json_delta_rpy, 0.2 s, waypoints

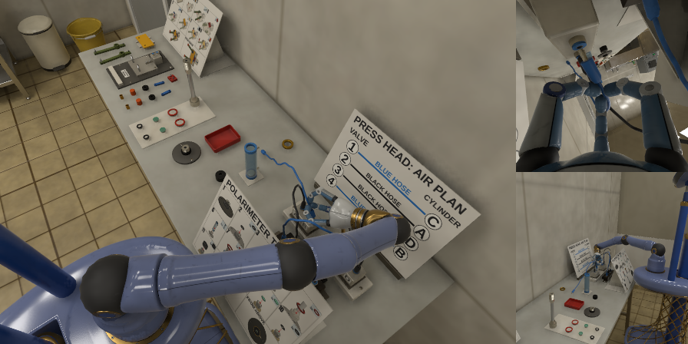R 576 -9 143, -29 87 -40, -67 12 73, 7, tips 0 -10 133, 10 6 132, -12 5 133. Base. Camera 160 -317 982, 35 47 -81, 80 -60 0

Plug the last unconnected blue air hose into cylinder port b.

{"arm": {"position": {"x": 0.2, "y": 0.1, "z": 0.2}, "rotation": {"roll": -0.4, "pitch": -0.3, "yaw": 0.0}, "grip": 0.00, "thumb": {"thumb_x": 0.0, "thumb_y": 5.1, "thumb_z": -3.1}, "index": {"index_x": -6.1, "index_y": -3.1, "index_z": -3.9}, "middle": {"middle_x": 6.0, "middle_y": -2.0, "middle_z": -4.0}}, "base": {"forward": 0.0, "left": -0.2, "turn_left": 0.0}}
